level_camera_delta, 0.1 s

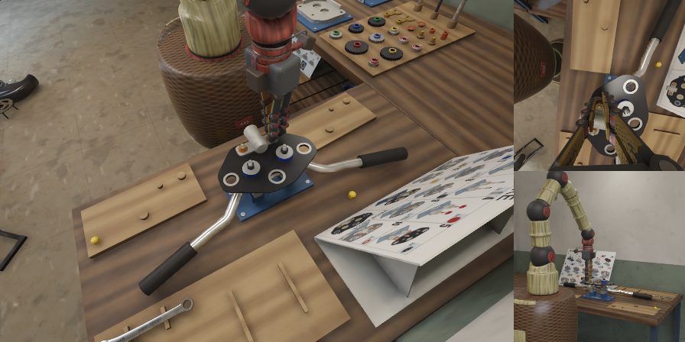R 6 431 417, -1 100 0, 65 1 -76, 13. Camera 1422, -6 82 57, 100 7 0

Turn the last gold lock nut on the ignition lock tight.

R502499497499546500495
